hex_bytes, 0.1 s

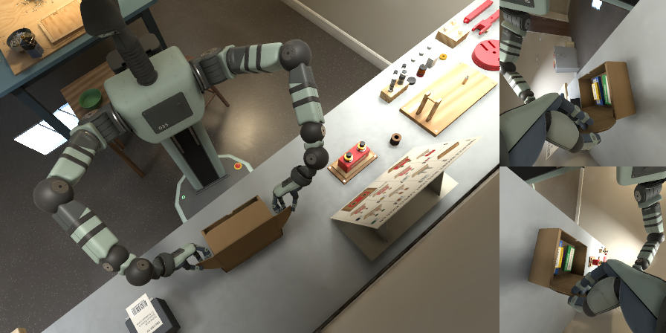R -293 1005 209, 53 81 -24, 40 1 92, 6, tips 12 24 104, 17 38 104, 3 48 105, -11 55 102. L -36 1002 367, -1 81 -59, 100 -1 -4, 14, tips 12 -17 105, 17 -42 106, 4 -45 105, -11 -55 102. Base. Camera 1170, -13 88 46, 99 15 0

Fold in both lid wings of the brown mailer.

8258767E68A57D78C4FFF7FA7F37F88008008008007F27F37FD7EF8008227967DD77C7CE742F4480B7987EB80182B7E78007D27F4800800800800800800
